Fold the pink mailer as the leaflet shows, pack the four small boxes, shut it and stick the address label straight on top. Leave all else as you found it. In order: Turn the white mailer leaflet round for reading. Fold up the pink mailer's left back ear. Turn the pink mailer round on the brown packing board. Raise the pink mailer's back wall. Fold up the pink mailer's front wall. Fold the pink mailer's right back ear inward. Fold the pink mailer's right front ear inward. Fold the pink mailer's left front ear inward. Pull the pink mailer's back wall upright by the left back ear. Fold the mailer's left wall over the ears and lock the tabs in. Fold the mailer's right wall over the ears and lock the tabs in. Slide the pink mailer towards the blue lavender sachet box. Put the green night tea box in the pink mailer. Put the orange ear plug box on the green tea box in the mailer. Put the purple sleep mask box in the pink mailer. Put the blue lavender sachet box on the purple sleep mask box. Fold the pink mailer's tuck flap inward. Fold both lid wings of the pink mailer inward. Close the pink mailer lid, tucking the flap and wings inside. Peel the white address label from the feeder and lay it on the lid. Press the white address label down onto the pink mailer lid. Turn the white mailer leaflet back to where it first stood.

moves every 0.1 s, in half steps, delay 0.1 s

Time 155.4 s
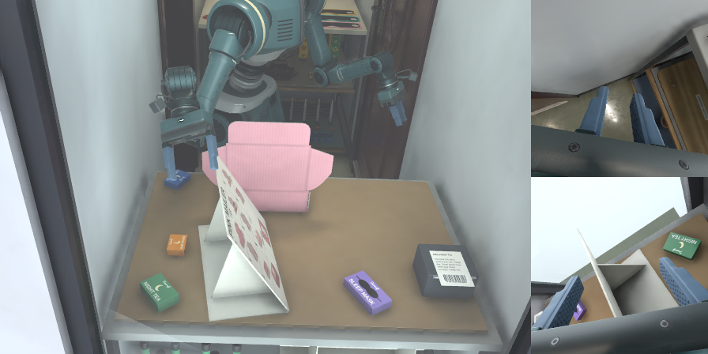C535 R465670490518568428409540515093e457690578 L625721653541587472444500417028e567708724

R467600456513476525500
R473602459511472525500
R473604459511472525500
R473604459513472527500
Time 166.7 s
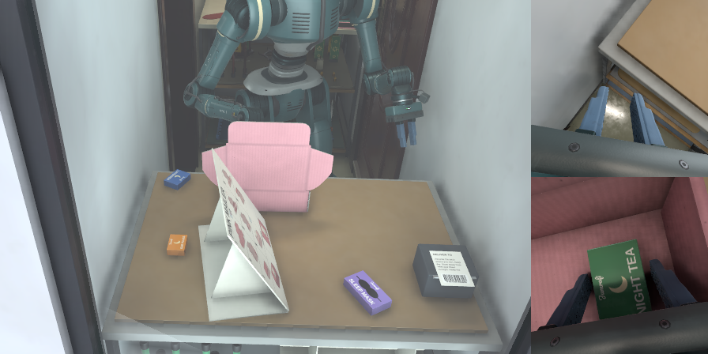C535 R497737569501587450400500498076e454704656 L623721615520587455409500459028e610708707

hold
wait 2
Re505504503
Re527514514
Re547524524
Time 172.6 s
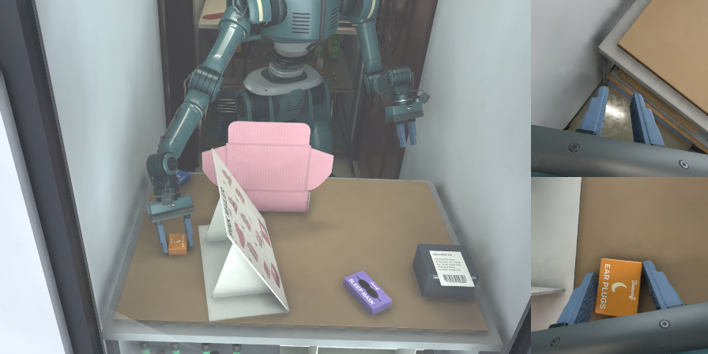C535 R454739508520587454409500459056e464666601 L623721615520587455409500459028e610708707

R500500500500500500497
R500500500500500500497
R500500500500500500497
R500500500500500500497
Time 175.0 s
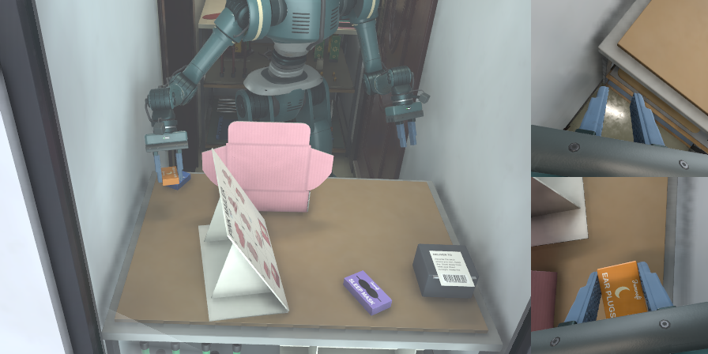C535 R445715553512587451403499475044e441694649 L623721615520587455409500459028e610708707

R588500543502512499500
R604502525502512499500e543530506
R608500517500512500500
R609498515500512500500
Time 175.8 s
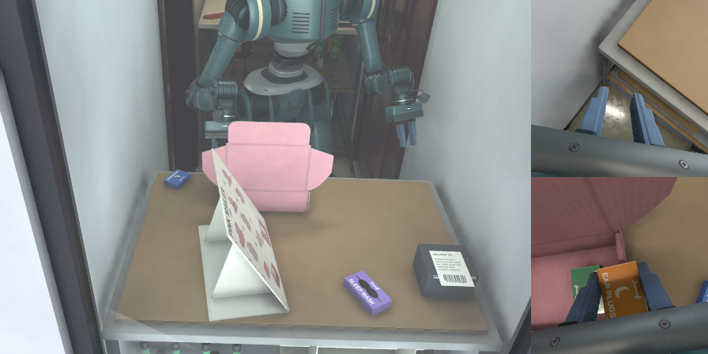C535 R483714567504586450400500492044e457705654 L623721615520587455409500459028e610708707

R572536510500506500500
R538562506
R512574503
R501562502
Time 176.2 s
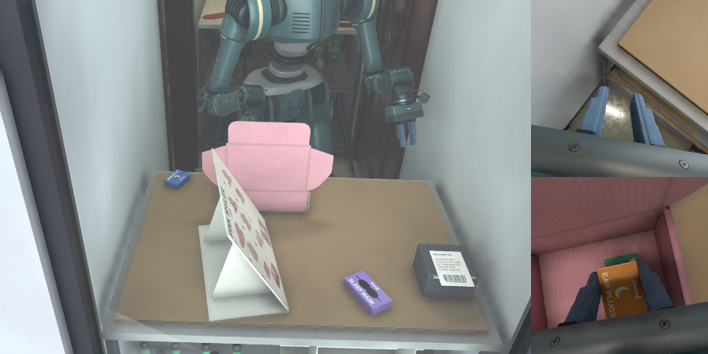C535 R498721569501587450400499497044e465708654 L623721615520587455409500459028e610708707

R500536500500500500523
R500516500
hold
hold
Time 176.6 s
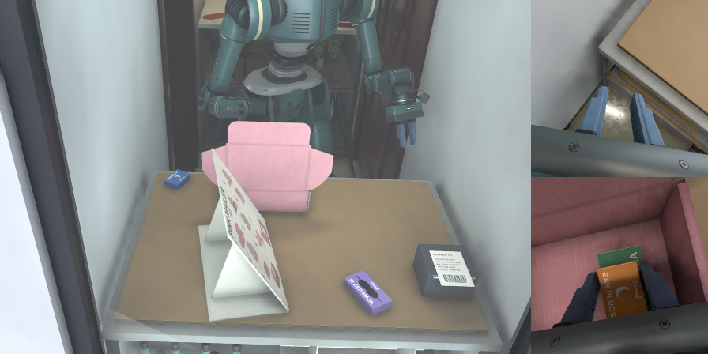C535 R498731569501587450400499497055e465709659 L623721615520587455409500459028e610708707

hold
hold
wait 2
R497458500 L500472500
R501416502499500498500 L500442500
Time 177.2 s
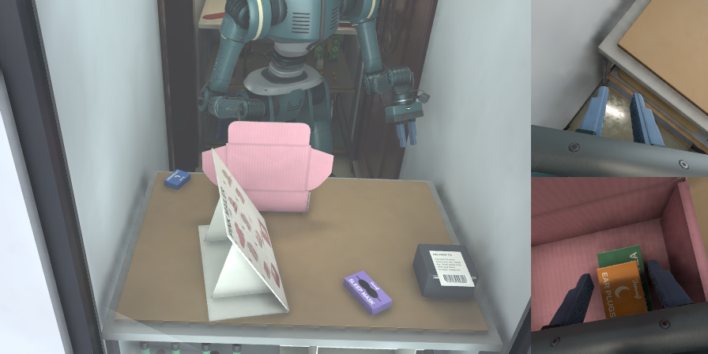C535 R498731569501587450400500497067e465709659 L623721615520587455409500459028e610708707

R524408504499494498500 L502426499
R552430510497488500500 L502432499
R581458515497482500500 L502458499
R599478518496480498500
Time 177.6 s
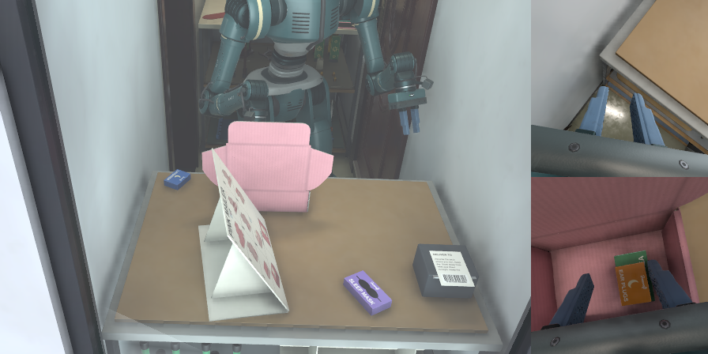C535 R503714570504586449400500493067e467708651 L623708615520587455409500459028e612705700

R607488519496478498500 L500500500
R609490518496476498500
R609490518496476498500
R607490519496476498500
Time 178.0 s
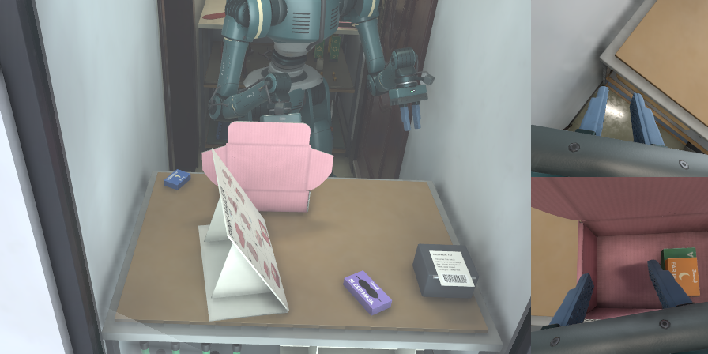C535 R524711574512585448403501478067e476709646 L623706615520587455409500459028e613705699

R609490521496476498500
R609490521496476498500
R607490519496476498500
R601490517496478498500
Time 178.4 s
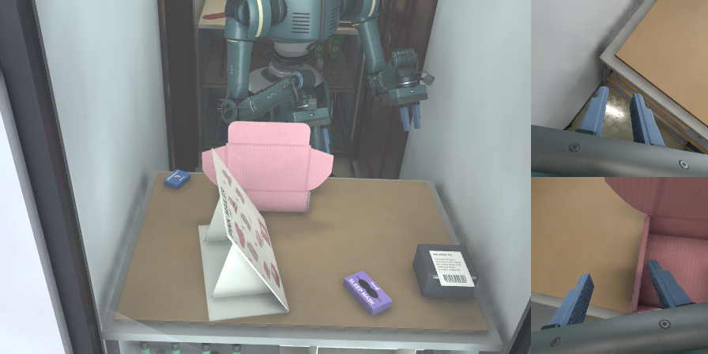C535 R547709578522583449408500461067e487709642 L623706615520587455409500459028e613705699

R564494513497486500500
R525496506
hold
hold
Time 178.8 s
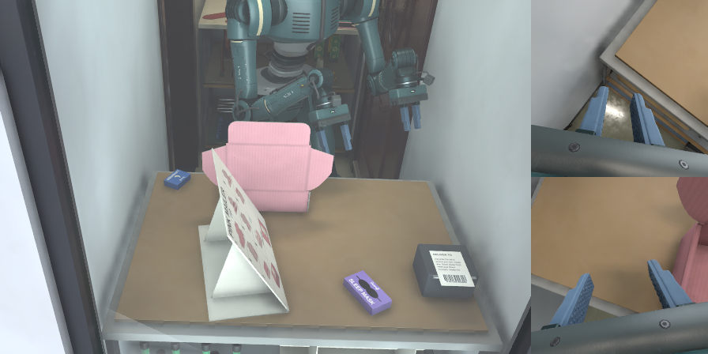C535 R561707581527582449412500452067e495707640 L623706615520587455409500459028e613705699

hold
B500500496
B501501490
B502503481
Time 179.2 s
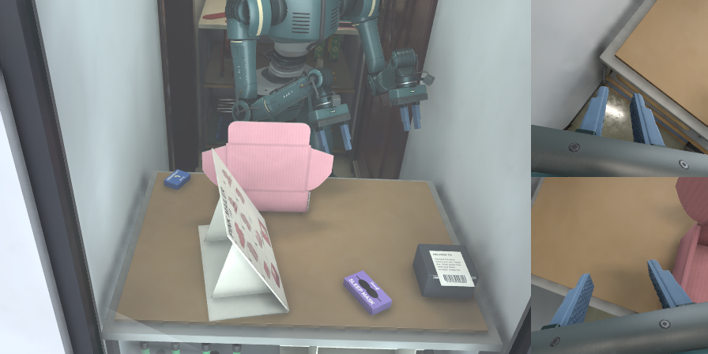C535 R561707581527582449412500452067e494707640 L623706615520587455409500459028e613705698

L500500500 B503505473
B504506465
B505507458
B506508451
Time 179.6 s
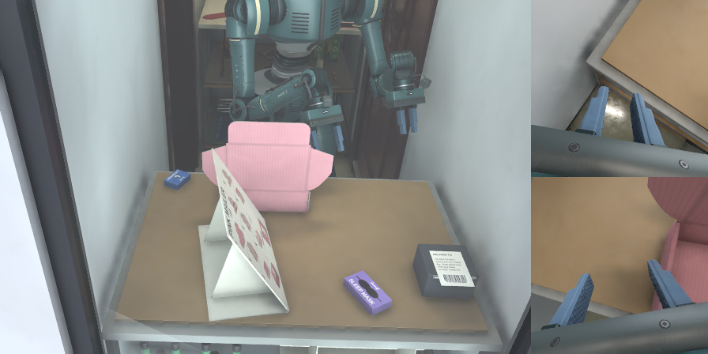C535 R553707579524582448409500459067e492707643 L618706609517587454406500466028e614705692

B506509445
B507509439
B507510433
B508511428
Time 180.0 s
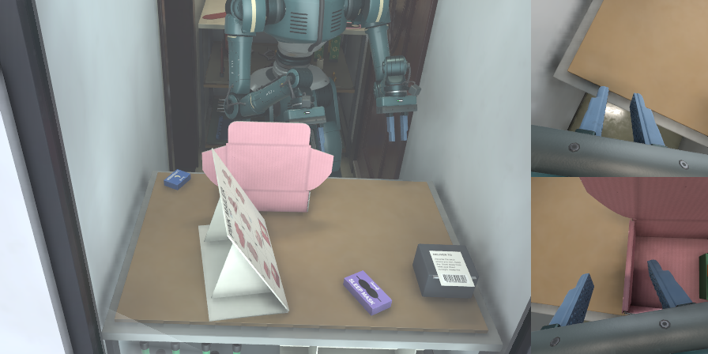C535 R537707577515582445404500473067e487708649 L606706596509587452402500481028e615705679

B509512423
B510512420
B510513417
B510513415
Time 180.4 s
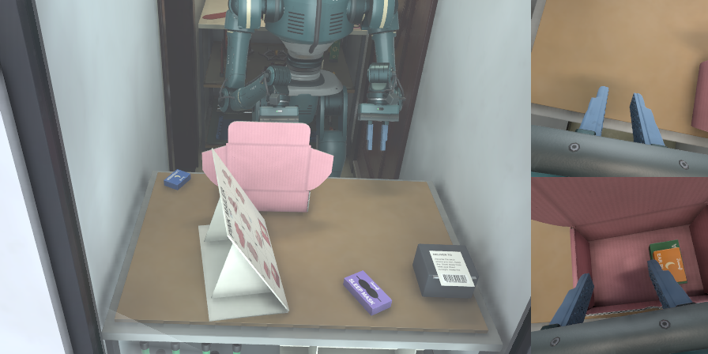C535 R515707577503582443400500495067e481708659 L586706581499587451400500503028e613705661

B510513414
B510513413
B510514413
B510514414
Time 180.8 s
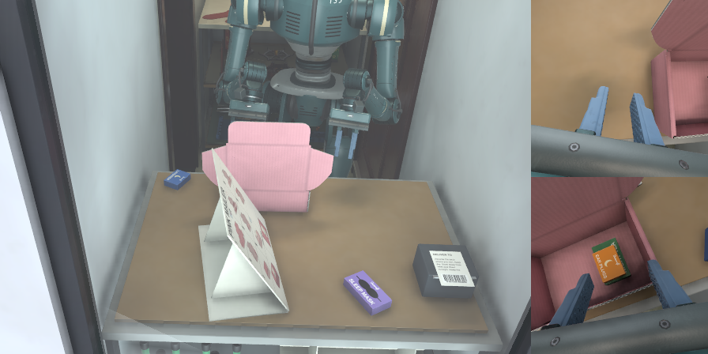C535 R490707584489582444402500520067e478708672 L560706570486587453404500527028e606705641

B509513415
B509512418
B509512421
B509512425
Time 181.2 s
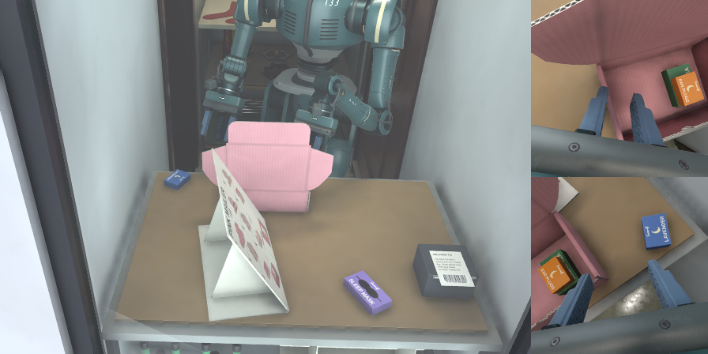C535 R468707597475582448410500543067e478708686 L533706567475587457413500550028e594705624

B508511429
B508510434
B507509440
B506509446
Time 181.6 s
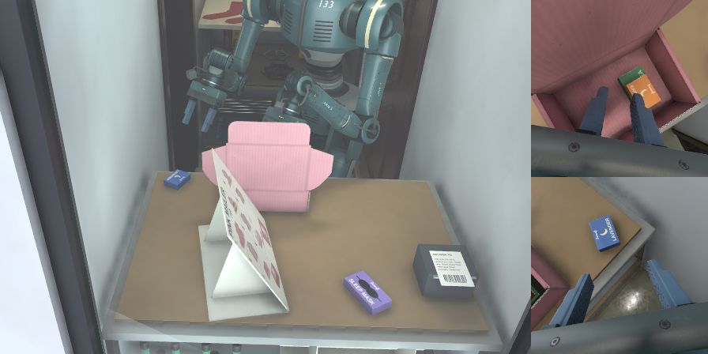C535 R453707612465582454421500561067e480708696 L509706569467587464426500567028e581705611

B505508452
B504507460
B504505467
B503504475
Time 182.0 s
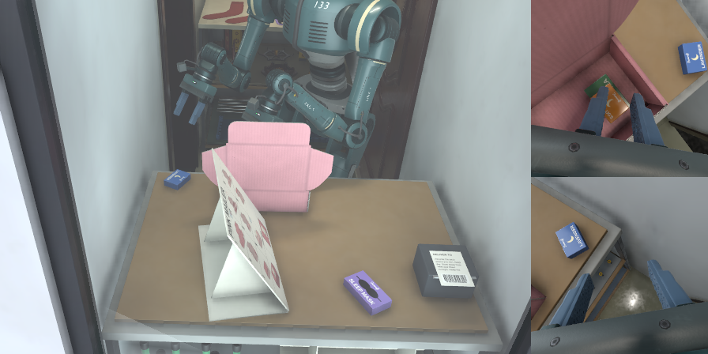C535 R444707624459582460430500572067e484708703 L494706573462587469436500577028e571705605

B502503482
B501501491
hold
hold
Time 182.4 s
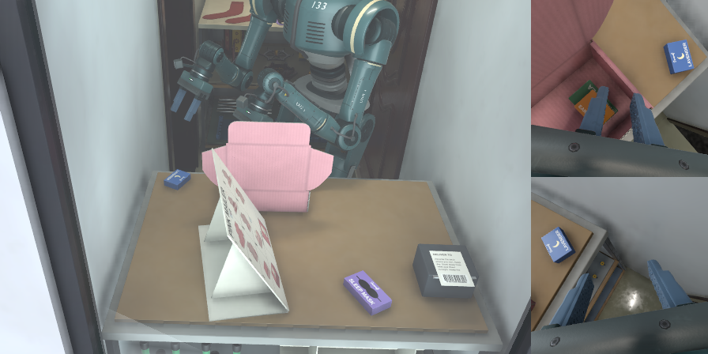C535 R441707629456582462435500576067e485707706 L488706575460587471441500580028e567705603

hold
hold
E506500
E523500
E549499
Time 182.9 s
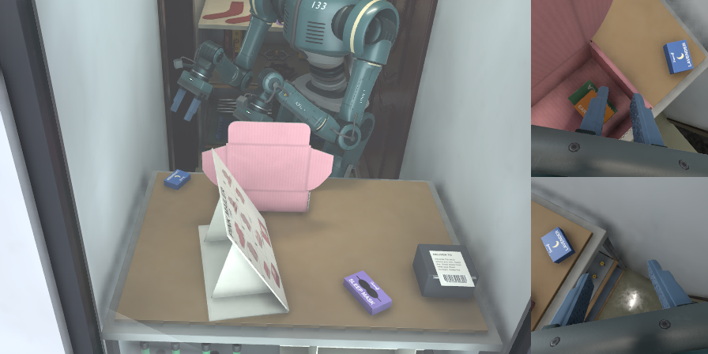C535 R441707629456582462435500576067e485707706 L488706575460587471441500580028e567705603

E580498
E611498
E636497
E655497
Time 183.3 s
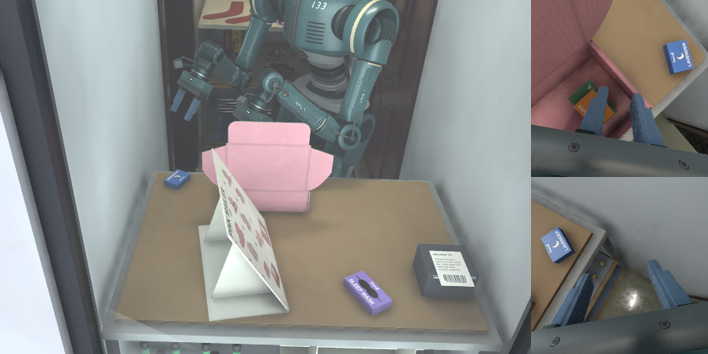C535 R441707629456582462435500576067e485707706 L488706575460587471441500580028e567705603

E666497
E670497
E665497
E652497
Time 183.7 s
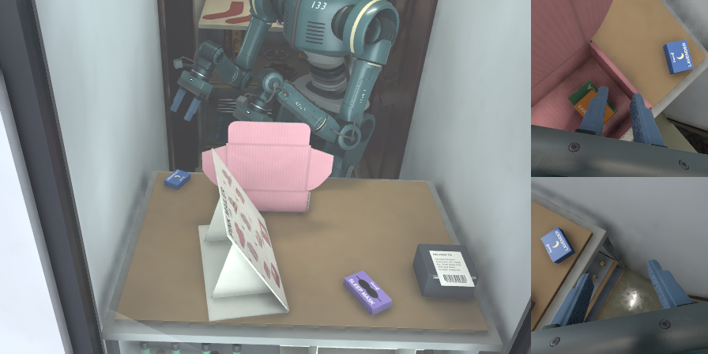C535 R441707629456582462435500576067e485707706 L488706575460587471441500580028e567705603

E633497
E606498
E575498
hold
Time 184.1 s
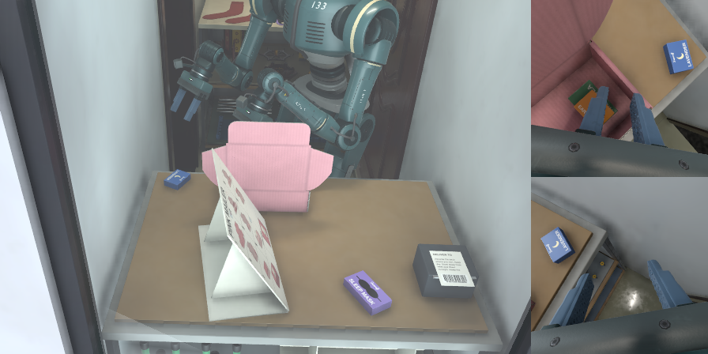C535 R441707629456582462435500576067e485707706 L488706575460587471441500580028e567705603

hold
hold
hold
hold
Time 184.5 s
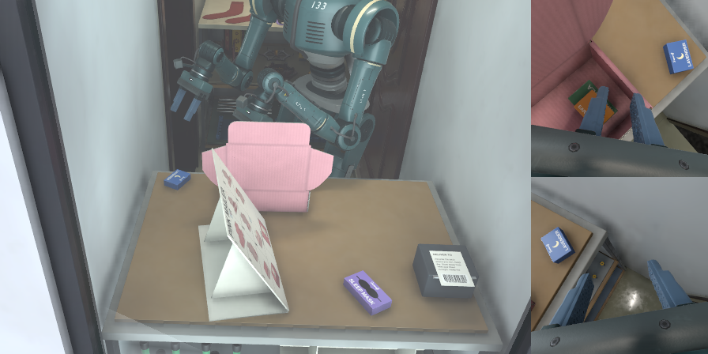C535 R441707629456582462435500576067e485707706 L488706575460587471441500580028e567705603

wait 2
Le505496490
Le517486458
Le528472429
L500498500e532460417
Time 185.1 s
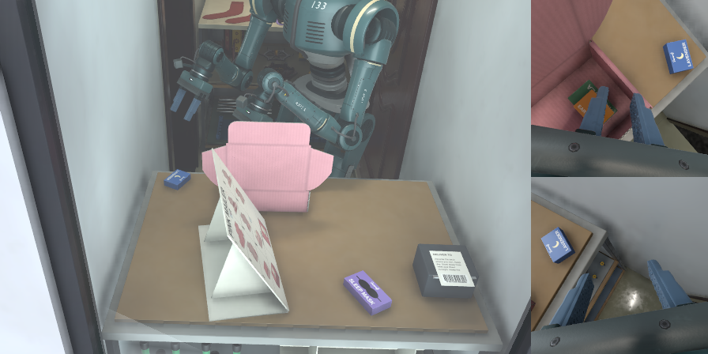C535 R441707629456582462435500576067e485707706 L488706575460587471441500580028e569704599

Le529452420
L498500501e526448423
Le521442427
Le518438430
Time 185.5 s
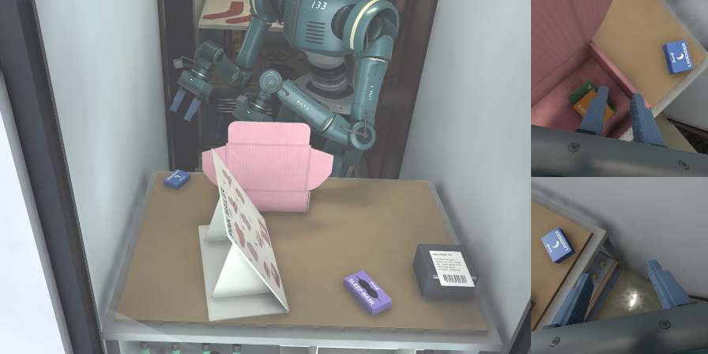C535 R441707629456582462435500576067e485707706 L488706575460587470440500580028e574694583

Le515434435
L501500502500502500500e512432443
Le507428449
Le503428454
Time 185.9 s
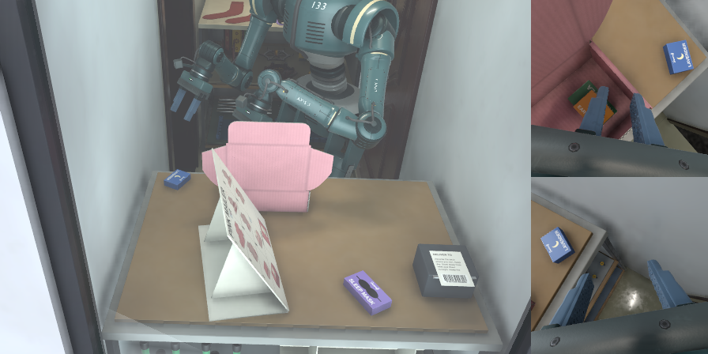C535 R441707629456582462435500576067e485708706 L488706575460587470440500580028e577681569

Le501428460
Le497430467
Le494426470
Le491426475
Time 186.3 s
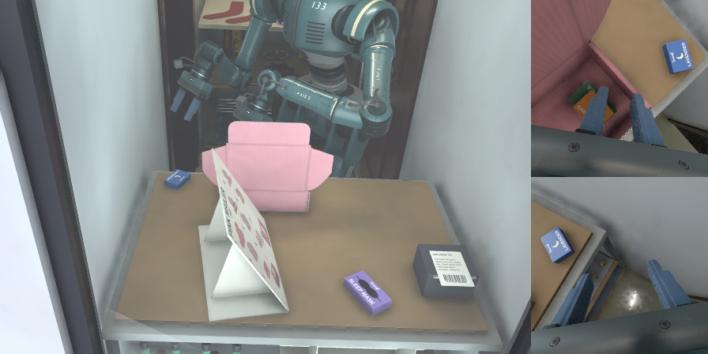C535 R441707629456582462435500576067e485708706 L488706575460587470440500580028e578666561

L500500500e493430479
Le494458489
hold
hold
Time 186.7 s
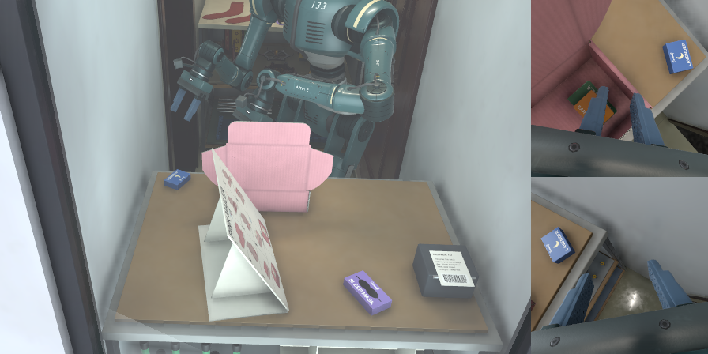C535 R441707629456582462435500576067e485708706 L488706575460587470440500580028e576653557

hold
L518462498507490502540
L538422495514478504540
L550400491517472505540
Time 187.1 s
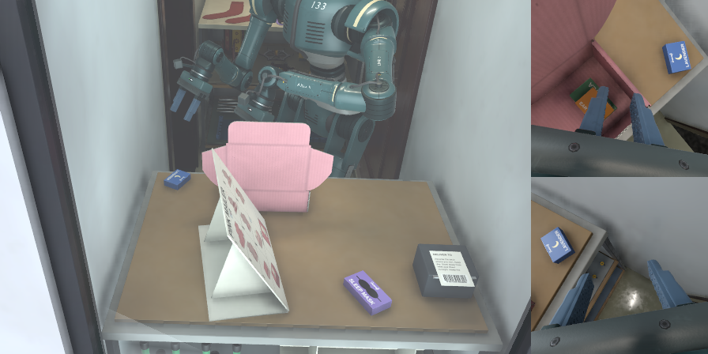C535 R441707629457582462435500576067e485708706 L490701574461587471437497577032e577652556

L550404491516470503540
L547404488516470503538e534456494
L548404485513470502500e534452494
L548404479511470500500e532454495
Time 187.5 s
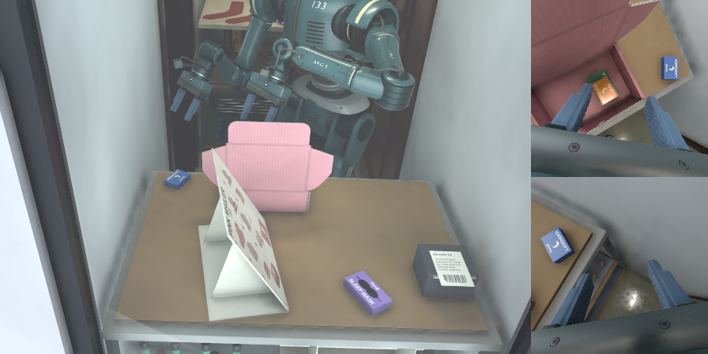C535 R441707629456582462435500576067e485707706 L500680573464589474422487561068e586644555

Re500500500 L548408473508470499500
L547414458502470499500e528466501
L547424441494468500500e529472503
L547458422489470498500
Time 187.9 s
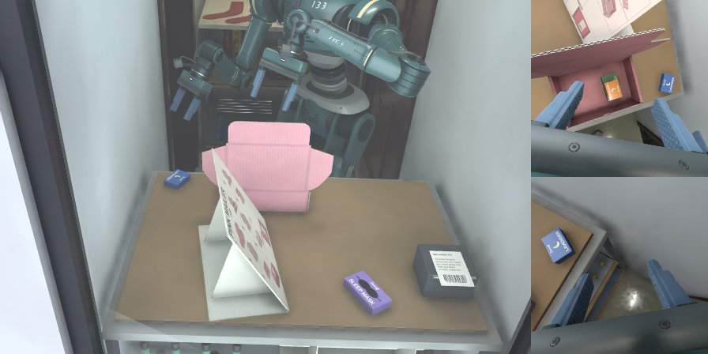C535 R441707629456582462435500576067e485707706 L510661566469590470411484543084e592634554

L545480406487472498500
L546508401490474497500
L546524401495474498500
L547536405501476496500
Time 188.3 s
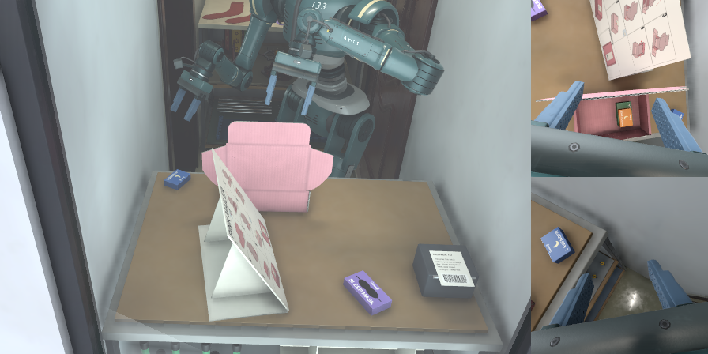C535 R441707629456582462435500576067e485708706 L520659547478588458404488525084e600633555

L551540410503478497500
L555544415507478495500
L556546417509476495500
L555548421509476495500e526504508
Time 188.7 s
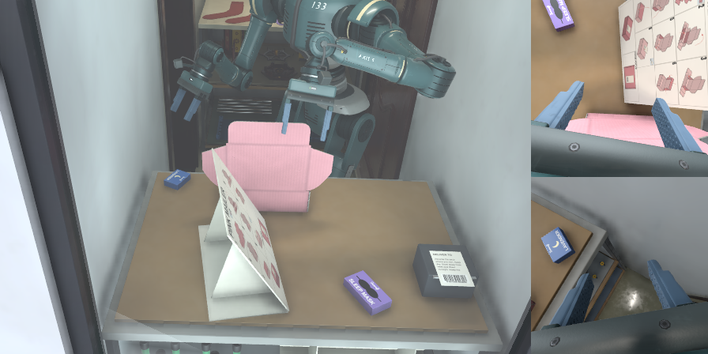C535 R441707629456582462435500576067e485708706 L531667528488590458401490508084e609636558

L556550423509476495500e522502507
L558550424509476495500
L559554426509476495500
L557558427506476494500
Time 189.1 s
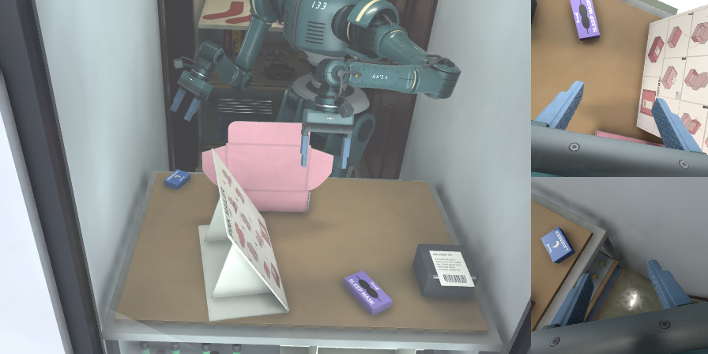C535 R441707629456582462435500576067e485707706 L543678512498593464401494490084e613637559

L556560429502476493500
L555564432500478494500
L553566433497480492500
L551568433494480494500
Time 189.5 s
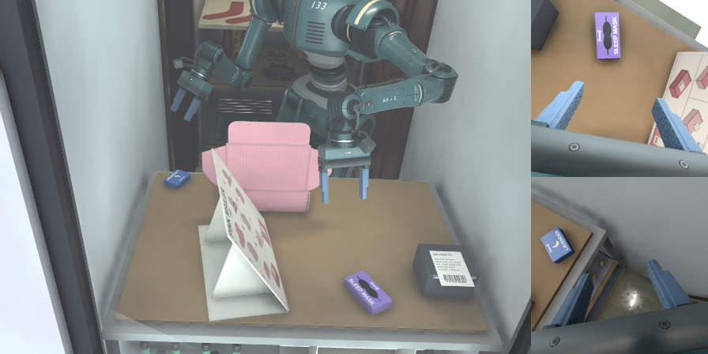C535 R441707629456582462435500576067e485707706 L555691497508594466404499473084e612640559

L549570434491478493500
L545574435489480493500e475516496
L543576436485482495500
L543574436483482495500
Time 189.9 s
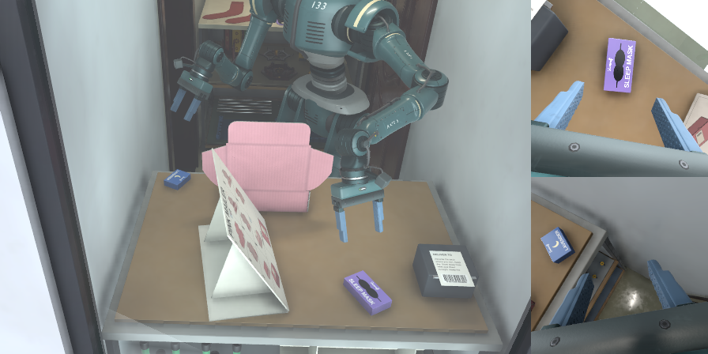C535 R441707629456582462435500576067e485708706 L565706484519591463409502460084e607644558

L539572442484482497500
L523546464489488498500
L508518487
hold
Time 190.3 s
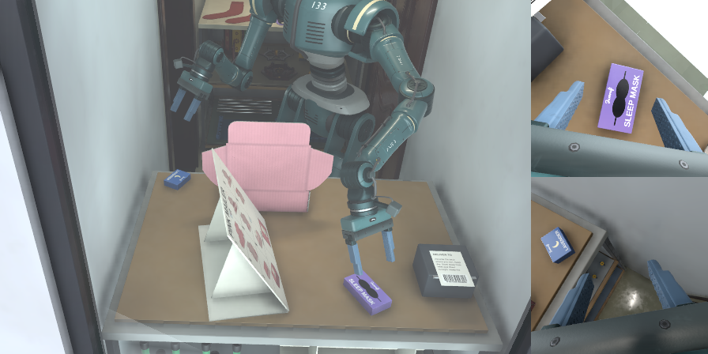C535 R441707629456582462435500576067e485708706 L573718474525587457414500450084e600650557

hold
hold
hold
L497498499
hold
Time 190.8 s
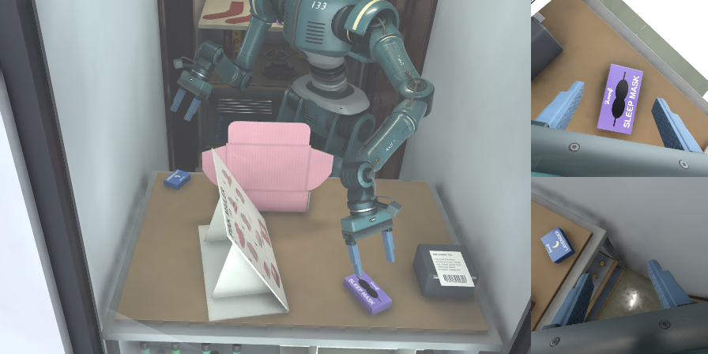C535 R441707629456582462435500576067e485708706 L572718474525587457413500450084e600650557

hold
hold
L495536491500502500497
L492574484
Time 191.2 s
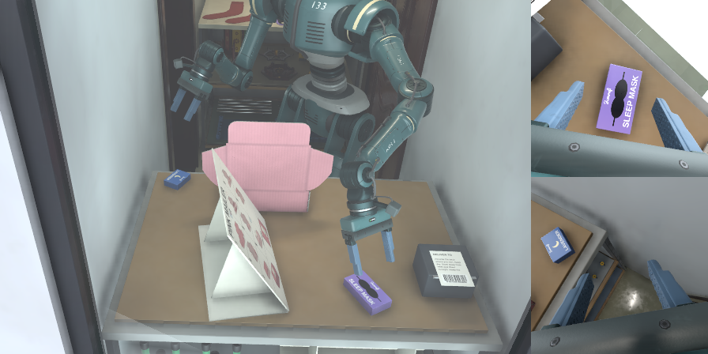C535 R441707629456582462435500576067e485708706 L572718474525587457413500450083e600650557

L495590487500502500497
L500576494
L502548499500502500497
L500524500
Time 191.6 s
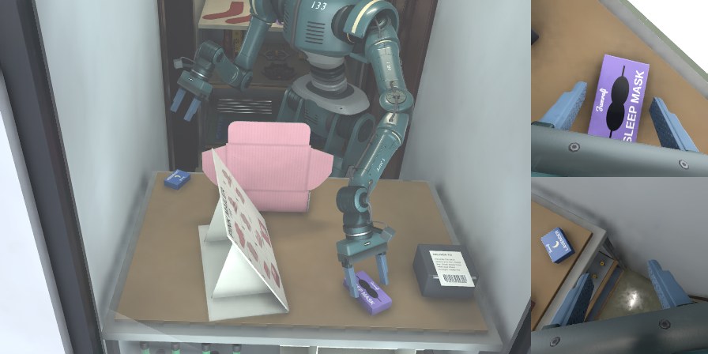C535 R441707629456582462435500576067e485708706 L571735471524587457413500451074e590659558

L500508500500500500497
L498504501
L500502500500500500497
L500502500
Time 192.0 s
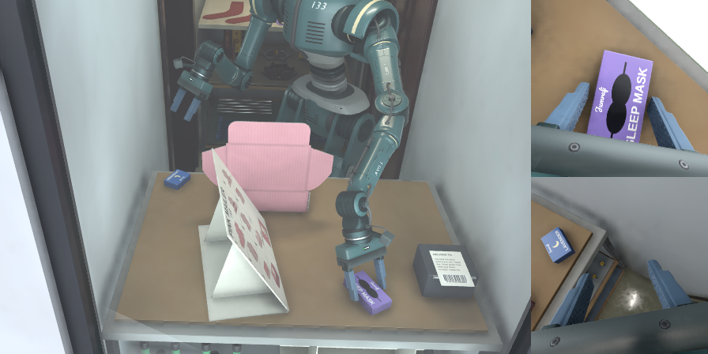C535 R441707629456582462435500576067e485708706 L571736471524587457413500451068e587661558

L500502500500500500497
L500500500
L500500500500500500497
hold
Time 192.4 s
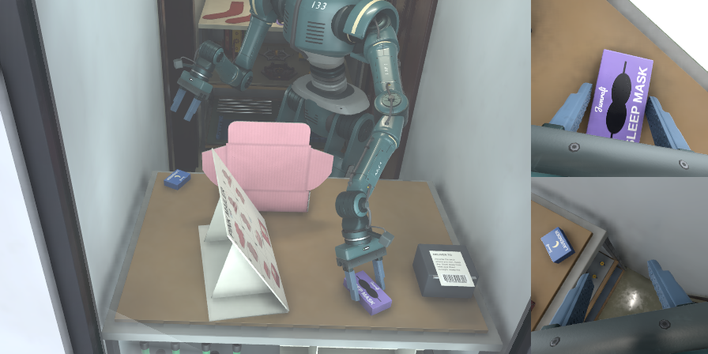C535 R441707629456582462435500576067e485708706 L571737471524587457412500452062e587661558

L500500500500500500497
hold
L500500500500500500497
hold
